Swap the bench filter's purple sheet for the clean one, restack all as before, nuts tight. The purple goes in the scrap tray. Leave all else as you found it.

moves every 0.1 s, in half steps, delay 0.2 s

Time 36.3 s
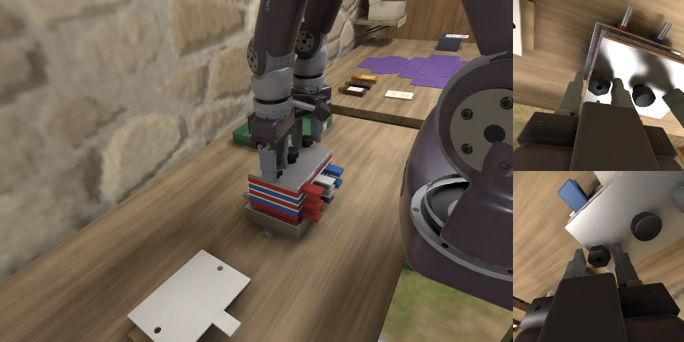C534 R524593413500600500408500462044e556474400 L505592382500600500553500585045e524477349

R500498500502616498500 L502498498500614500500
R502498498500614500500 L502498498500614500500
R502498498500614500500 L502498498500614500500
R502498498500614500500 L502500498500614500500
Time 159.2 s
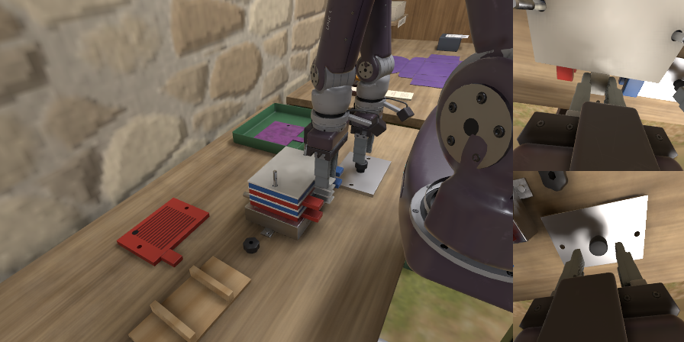C534 R564613428500600500555500584050e562486429 L532602387500600500554500584025e539483356

L500498498500500500516
hold
hold
hold
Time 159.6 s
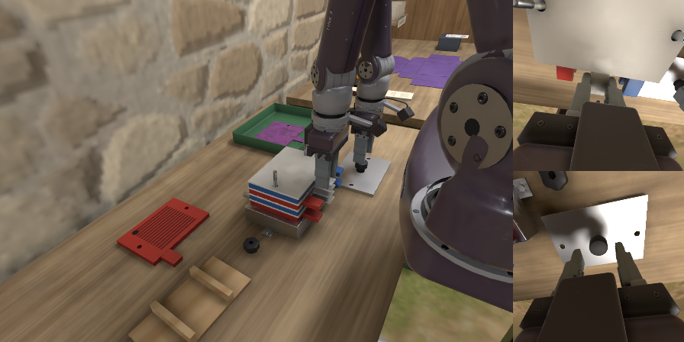C534 R564613428500600500555500584050e562486429 L532602387500600500554500584030e539483356

L500496498
L500484498
L500466498
L493438495
L481422490
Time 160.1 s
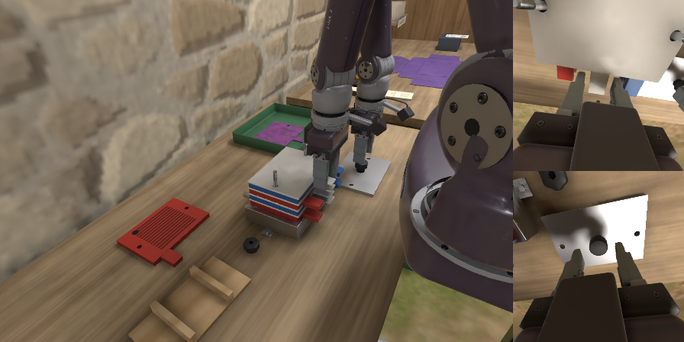C534 R564613428500600500555500584050e562486429 L532601387500600500554500584041e539482356

L448438479
L415468468
L396488462
L392496458
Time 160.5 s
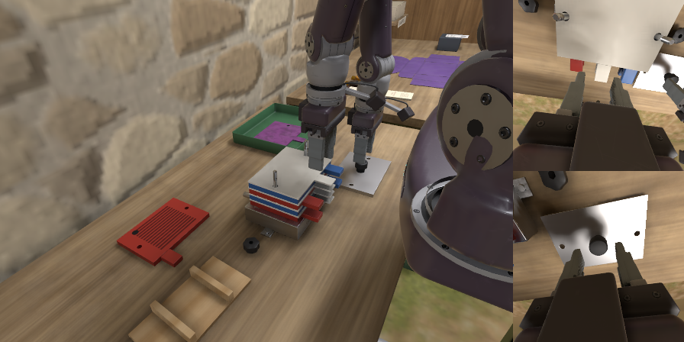C534 R564613428500600500555500584050e562486429 L527588385500600501554500584041e538473348

L392500458
L394500458
L394500458
L392500458
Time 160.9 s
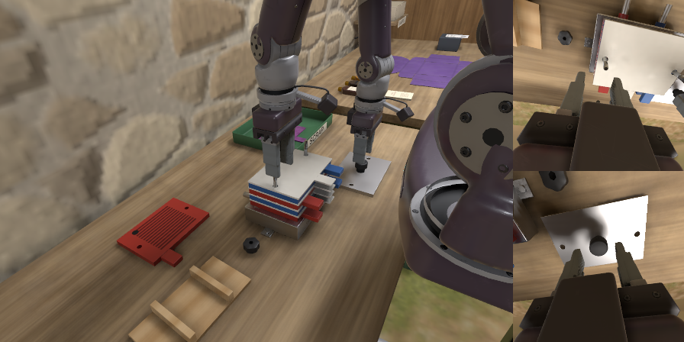C534 R564613428500600500555500584050e562486429 L504587377501600501554499584041e526473343

L391500456
L392500458
L392500458
L394500458
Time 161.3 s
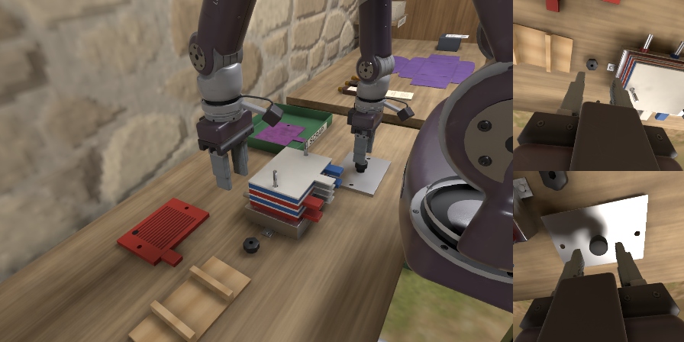C534 R564613428500600500555500584050e562486429 L482587369501600500554499584041e513476338

L396508460
L404522463
L433558474
L468592485
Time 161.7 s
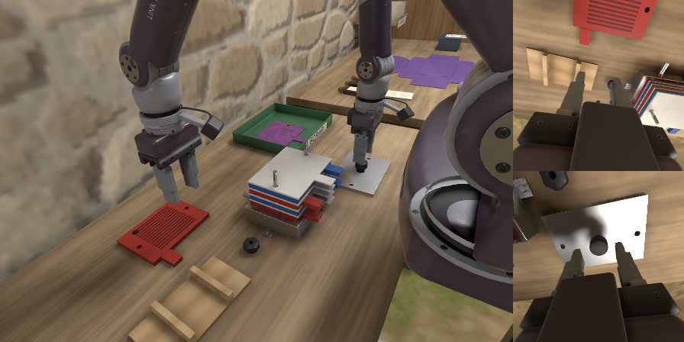C534 R564613428500600500555500584050e562486429 L459587361500600500554500584041e501482334

L491606495500500502500
L500602498
L502582498
L504560498
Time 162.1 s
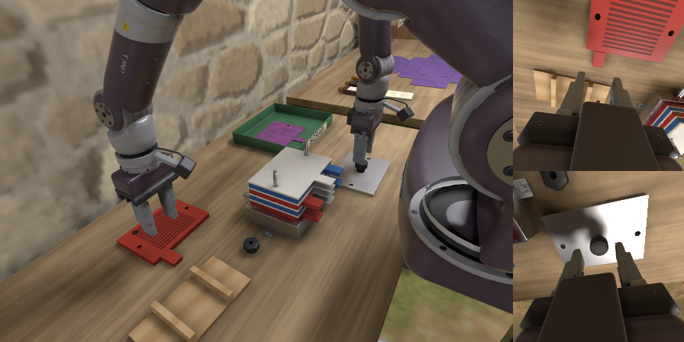C534 R564613428500600500555500584050e562486429 L450604358501600500554500584041e491496335

L502532498
hold
hold
hold
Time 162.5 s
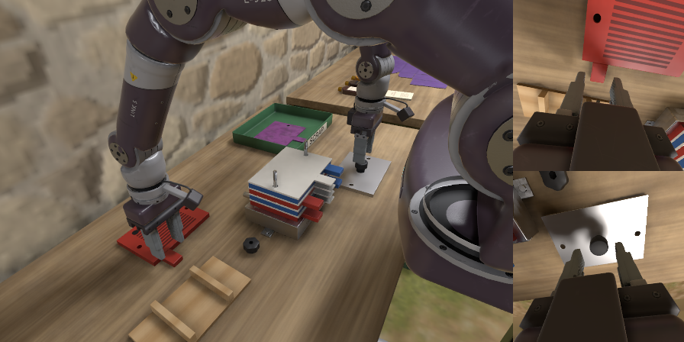C534 R564613428500600500555500584050e562486429 L450617358500600500554500584041e488506337

L502516498
L502534498
L502540498
L502534500500500500500
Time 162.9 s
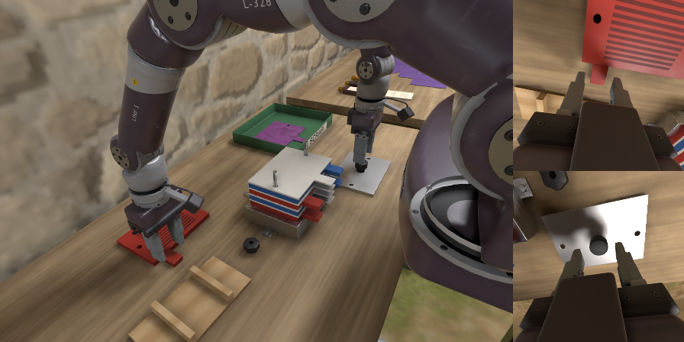C534 R564613428500600500555500584050e562486429 L450619358500600500554500584041e488507337

L502518500
hold
L502498498
hold
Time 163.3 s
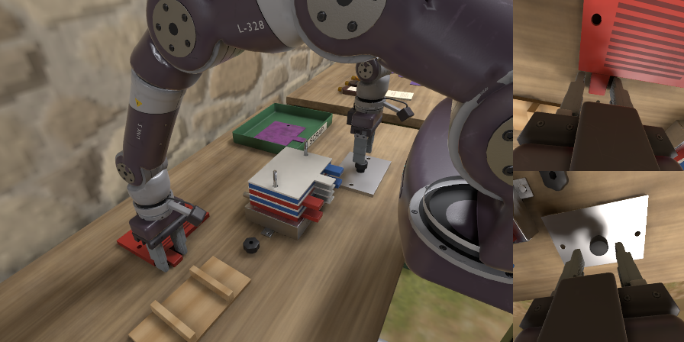C534 R564613428500600500555500584050e562486429 L450625358500600500554500584041e487513337

hold
L502498500500500500460
hold
hold
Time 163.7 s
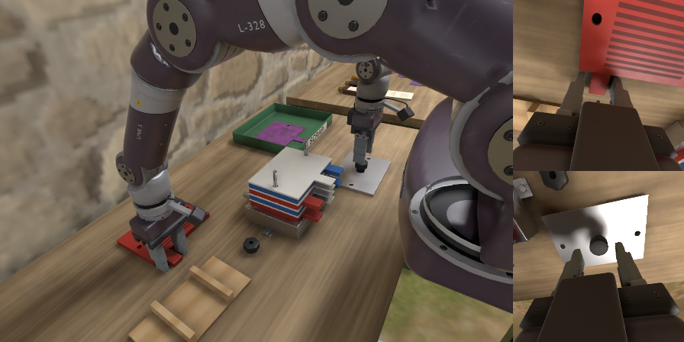C534 R564613428500600500555500584050e562486429 L450625358500600500554500584041e487513337

hold
L502494498
L500474498
L500448500
L500420500
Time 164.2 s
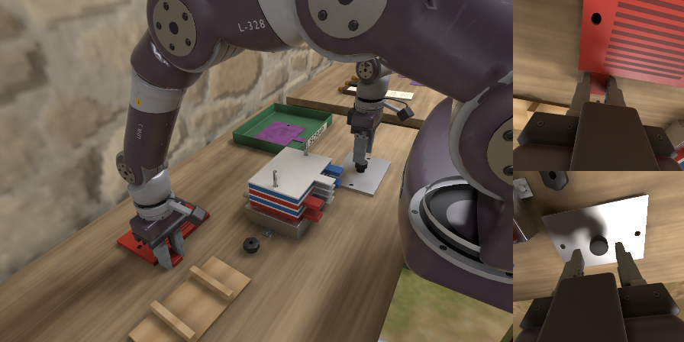C534 R564613428500600500555500584050e562486429 L450625358500600500554500584026e487513337

L502402500
L500390500
L502388500
L514392505
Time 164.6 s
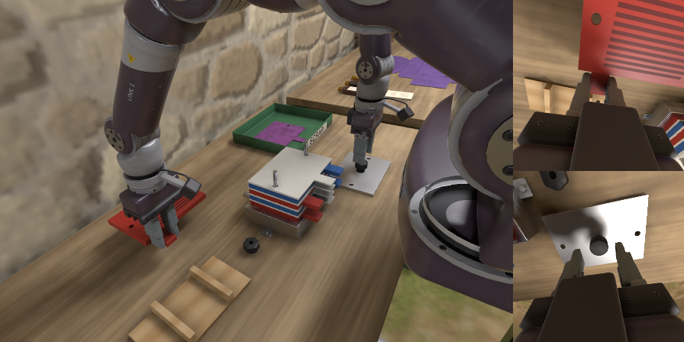C534 R564613428500600500555500584050e562486429 L450608358500600500554500584026e490501336

L535404509
L568434516
L592466521
L607488526
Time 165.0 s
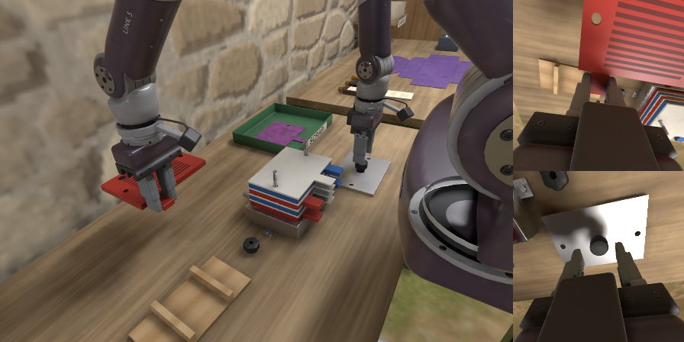C534 R564613428500600500555500584050e562486429 L455587359499600500554500584026e498485333

L609496526
L609498526
L609498526
L609498526
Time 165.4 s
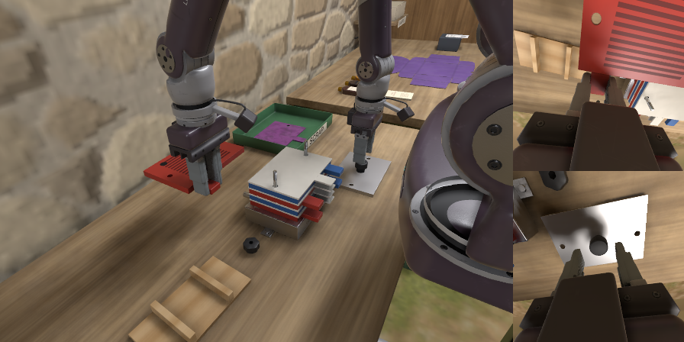C534 R564613428500600500555500584050e562486429 L477585364499600499554501584026e510476335

L609498526
L609498526
L609498524
L605498524
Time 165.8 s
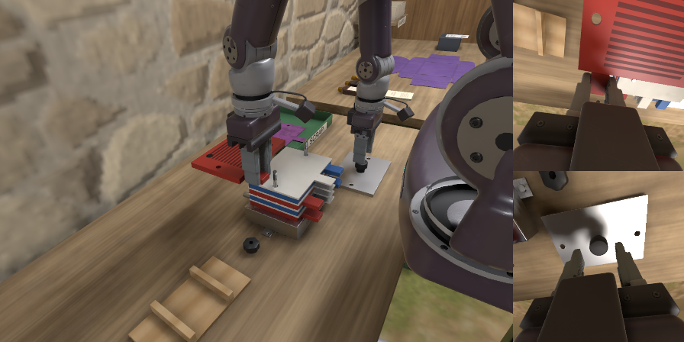C534 R564613428500600500555500584050e562486429 L499585370499600499554501584026e522471338

L599500523
L572510515
L543518508
L520514504
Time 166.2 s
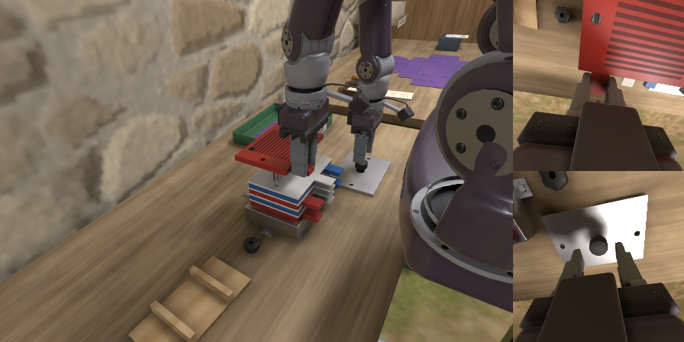C534 R564613428500600500555500584050e562486429 L520585375500600499554501584026e534469341

hold
L502498498
hold
hold
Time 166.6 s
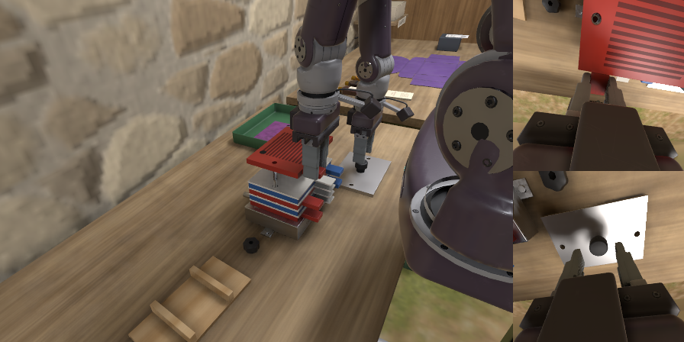C534 R564613428500600500555500584050e562486429 L524588376501600500554500584026e536471343

hold
L500502498502500502500
L500506498
L502510498
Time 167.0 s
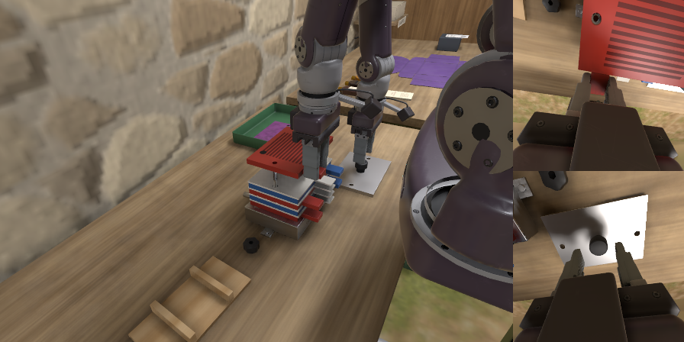C534 R564613428500600500555500584050e562486429 L524588375500600500554500584026e536471343

L502514498
L500528498
L500538498
L500538498
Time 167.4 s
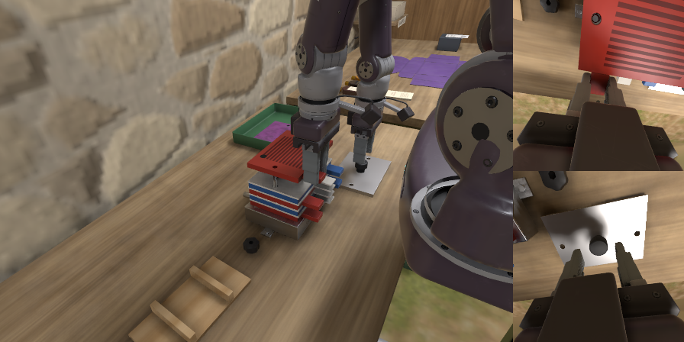C534 R564613428500600500555500584050e562486429 L524591375500600500554500584026e535472345

L502530498
L502516498
hold
hold
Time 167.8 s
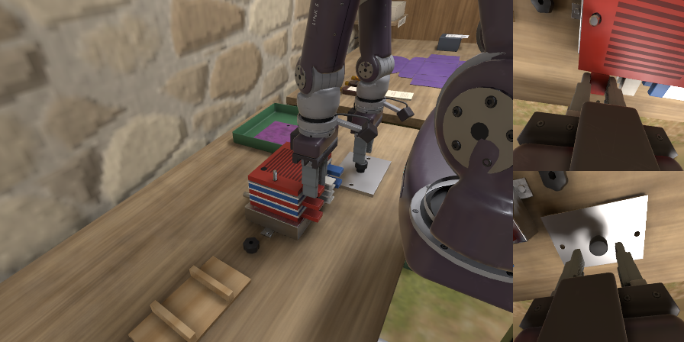C534 R564613428500600500555500584050e562486429 L524599375500600500554500584026e534478349

R502516498 L500498498500500500516
R502534498 L500496498
R502540498 L500484498
R500532498 L498466498500500500506
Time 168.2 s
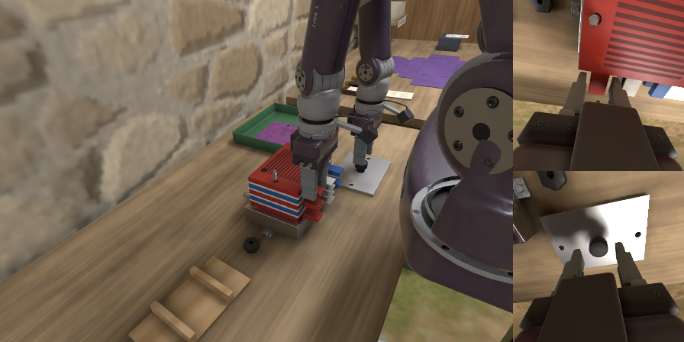C534 R564616428500600500555500584050e562487430 L524599375500600500554500584042e534479350

R502518498 L489446493500502500500
R502504498500500500460 L479436486500508500500
R502498496500500500460 L472452484500530500500
R500494498500500500467 L470478485500552500500
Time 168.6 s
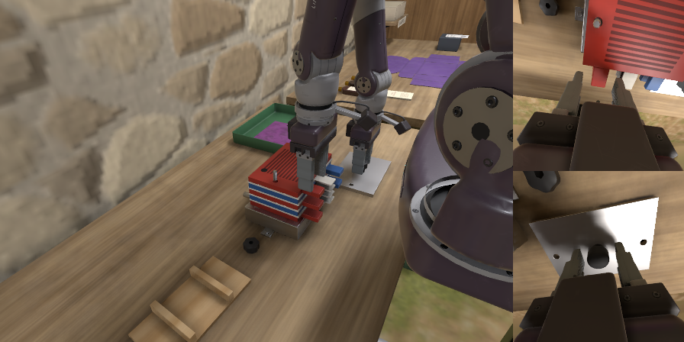C534 R564622428500600500555500584048e559495433 L522591375500600500555500583048e534474346

R500472498 L462494483500564500500
R498444500 L454498480500566500500
R500412498 L450498477500566500500
R502388496 L447498475500566500500
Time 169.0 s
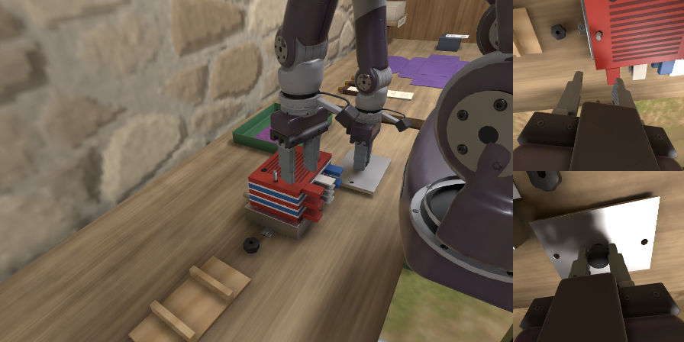C534 R564618428500600499554500584031e560493432 L515587372500600500582499557048e532470341

R500380496 L447498475500566502500
R498382496 L449500475500566502500
R483394488e556422414 L450500477500566500500
R462408475e538444414 L450502479500566500500
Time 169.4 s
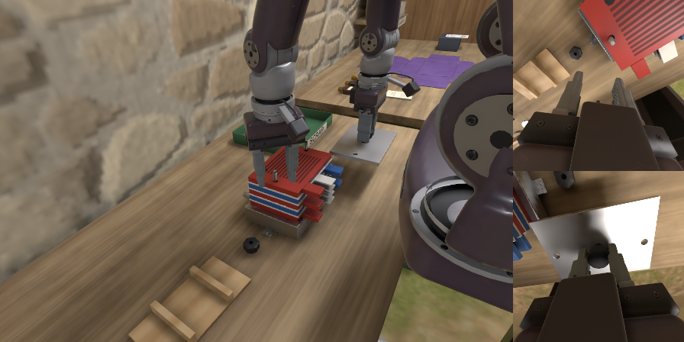C534 R564596428500600500554500584031e569472421 L504587368501600500599499512048e526471338

R434444458e502472434 L454512478500562502500
R411476446 L460526482500554502500
R400494439 L473560486500534500500
R398496439500500502500 L485588493
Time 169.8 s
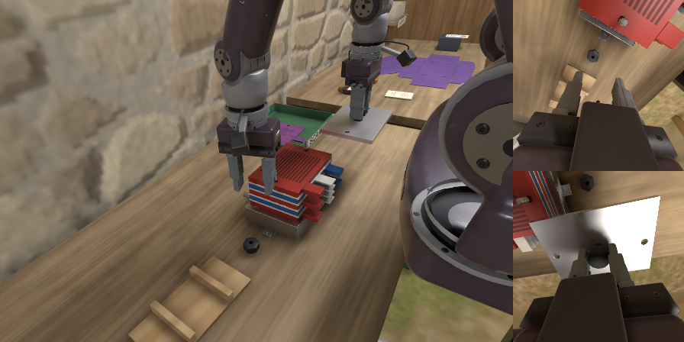C534 R554581421501600500555500584031e576460405 L493588364501600500594499467048e520473336

R400496437 L498600496
R402496437 L504596496
R404496437 L506576495
R410498442 L504552498
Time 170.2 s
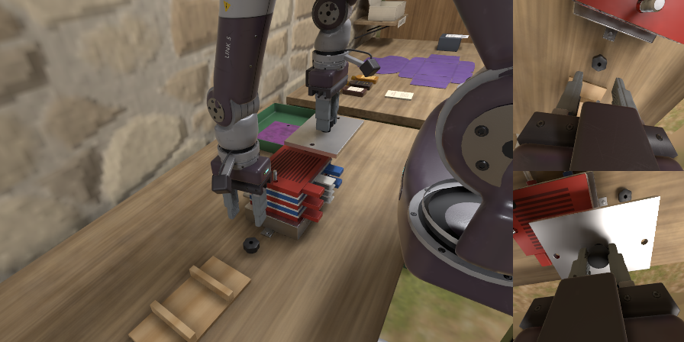C534 R532581409501600500555499584031e565462397 L490607363501600499590498457048e511484342

R432508456 L504526498
R457516472500500502500 L502508500
R481512486 L504500500500500502500
hold
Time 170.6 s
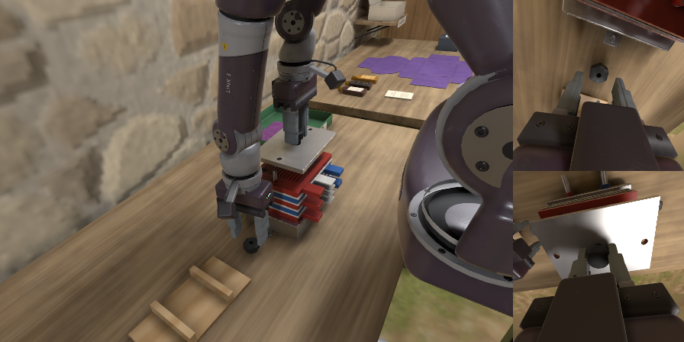C534 R516583399501600500555500584031e555467391 L490616362501600500591499458048e507494346

hold
hold
R502498500
R502502498 L500498500
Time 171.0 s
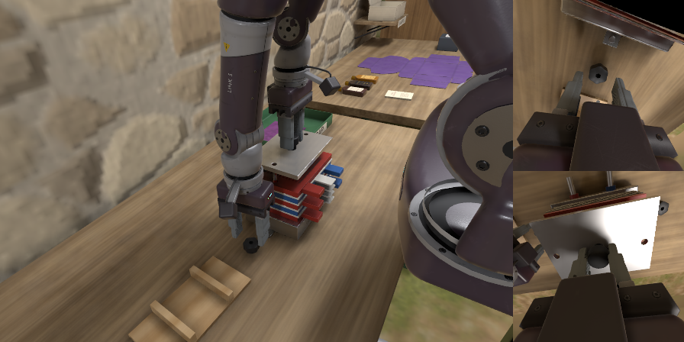C534 R514584398500600500555500584031e553469390 L491616362500600500591500457048e508494346

R502508498
R502510500
hold
hold
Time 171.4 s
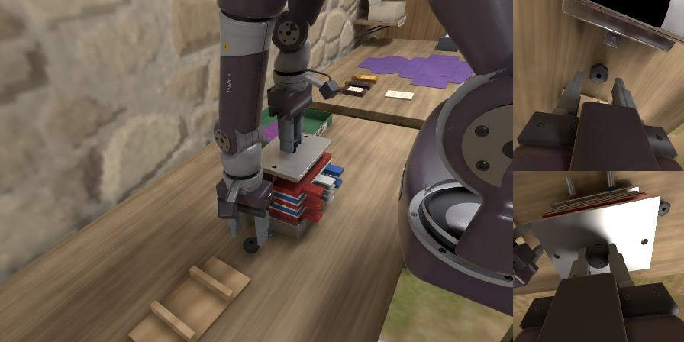C534 R514586398500600500555500584031e552470390 L490616362500600500591500458048e508494346

R502494498
hold
R502498498
R502508500
R502520500
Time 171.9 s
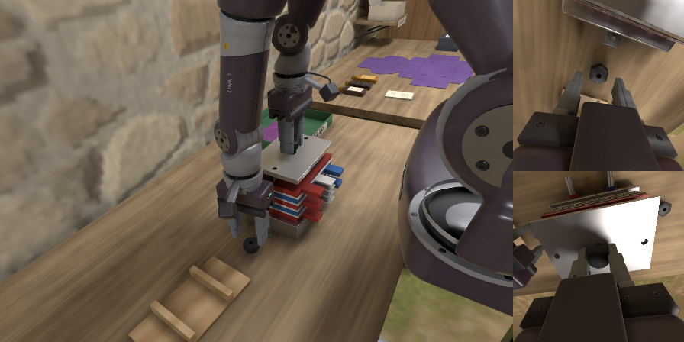C534 R514587398500600500555500584031e551471390 L490616362500600500591500458048e508494346

R504524500
R504520498
hold
hold
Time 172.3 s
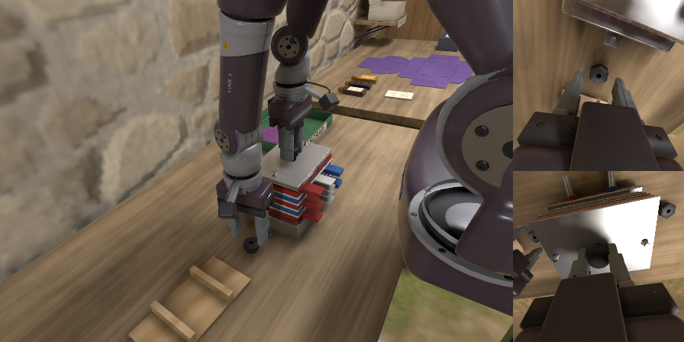C534 R514592398500600500555500584031e549473391 L490616363500600500591500458048e508494346

hold
R502496500
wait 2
R502500500500500500519
hold
